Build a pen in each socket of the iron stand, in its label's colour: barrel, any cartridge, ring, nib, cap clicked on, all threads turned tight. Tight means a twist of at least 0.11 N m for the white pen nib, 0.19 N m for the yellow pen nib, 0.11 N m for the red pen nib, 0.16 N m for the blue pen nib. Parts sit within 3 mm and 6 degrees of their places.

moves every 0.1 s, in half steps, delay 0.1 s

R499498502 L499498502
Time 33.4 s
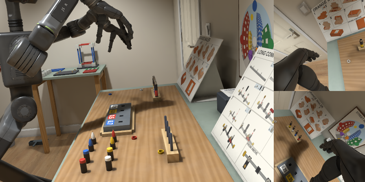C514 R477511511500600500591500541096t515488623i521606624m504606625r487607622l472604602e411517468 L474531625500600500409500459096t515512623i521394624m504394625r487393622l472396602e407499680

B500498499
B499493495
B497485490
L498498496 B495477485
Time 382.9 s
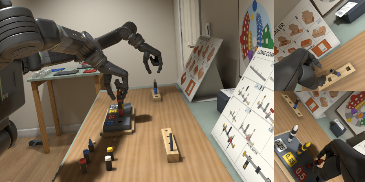C514 R477561492500600499590501544012t516528624i515567626m507543569r490541562l479539556e431498409 L515556572500600500400500500013t515473624i515433625m507457574r490460566l479461559e424528610

R501498498502416501500r500500502
R501498498500418500500m500500502r500500502l500500502e511566480
R498498499501418498500m500500502e520594491
R498498499500414500500m500500502e531614512
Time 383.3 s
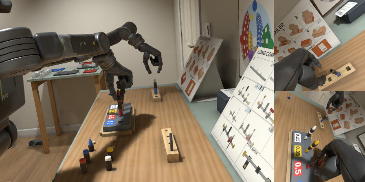C514 R477561492500600499550501587011t515528624i515566626m507543571r490540566l478539559e431508401 L515556572500600500400500500013t515473624i515433625m507457574r490460566l479461559e424528610

R498498496500404500500m499500502e537612540
R497500497500390500500m499501502
R498500499500382500500
R499498502501388498500m500501501
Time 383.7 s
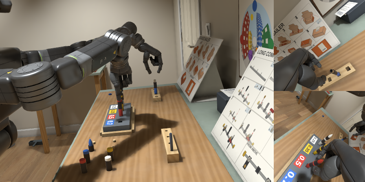C514 R477562491500600499482501598011t515528624i515566626m506543573r490540566l478540559e437528407 L515556572500600500400500500013t515473624i515433625m507457574r490460566l479461559e424528610

R497496500501426498500
R496496499500470500500
hold
hold
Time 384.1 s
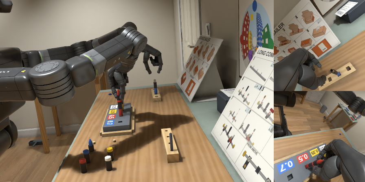C514 R477561492500600500442500582011t515528624i515565626m506543574r490540566l478540559e442530420 L515556572500600500400500500013t515473624i515433625m507457574r490460566l479461559e424528610

hold
R500498500500506500500t499503501i500494500
R500498500500512500500
R498498499498514499500t500504500i501494500
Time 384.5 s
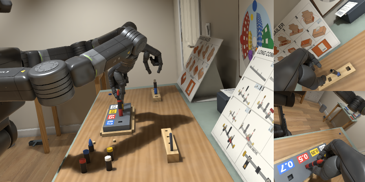C514 R477561492500600500445500583009t515529625i515563626m506543574r490540566l478540559e442530420 L515556572500600500400500500013t515473624i515433625m507457574r490460566l479461559e424528610

R497498497498514499500t500506500i501494500
R497498497501514498500t500506500i501494500
R498498496501522498500t500504499i500495498r500500499e492496475
R498500496500554500500t501508497i501491496m500500498r500500497l501500498
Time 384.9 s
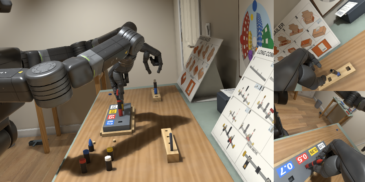C514 R477561492500600500454500589004t514532625i516559627m506544574r490540566l478540559e441530417 L515556572500600500400500500013t515473624i515433625m507457574r490460566l479461559e424528610

R500500497500590500500t502511496i502489496m500500497
R497498497500604500500t503512496i502490496m500500497r500500497l501500497e467480430
R496496499501602498500t503512496i502490496m500500497r500500497
R496498499501600498500m500500497r500500497l500500498
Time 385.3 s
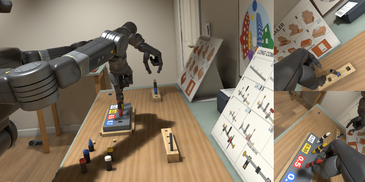C514 R477562492500600499512502599003t514533624i516558625m506544571r490540563l479540557e437528406 L515556572500600500400500500013t515473624i515433625m507457574r490460566l479461559e424528610

R497498500501598498500m500500497r500500497l500500498
R497496500501598498500t503511497m500500497r500500497l500500498
R497496500501598498500
R497498500500600500500m500500497r500501497l500501498
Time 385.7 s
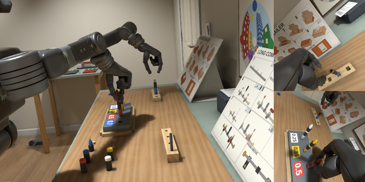C514 R477562492500600499572501569003t514533624i516558625m506544567r491540559l479540554e433521400 L515556572500600500400500500013t515473624i515433625m507457574r490460566l479461559e424528610

R499498502500606500500
R500498500500612500500m500500497l500501498
R500496500498616499500r499501499
R499498502497618500500e531472605
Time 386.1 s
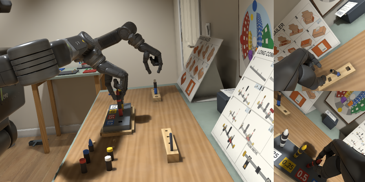C514 R477562492499600501600501501003t514533624i516557625m506544564r491541557l478541552e437515410 L515556572500600500400500500013t515473624i515433625m507457574r490460566l479461559e424528610

R496498502497616500500t504512497m500501499r499501499l500501499e518444609
R497498500497616500500e501420614 Le500498500
R497496500497616500500e492422619
R497496500497610500500e486442607
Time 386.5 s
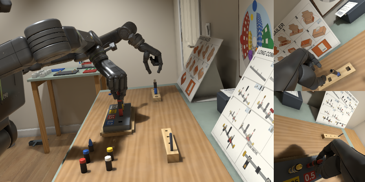C514 R477562492499600501570501428004t513533624i517558625m506545563r490542556l478542551e441505431 L515556572500600500400500500013t515473624i515433625m507457574r490460566l479461559e424528610

R497496500498572499500e489468571
R498496499500530500500
Rt507510497r500501500
hold
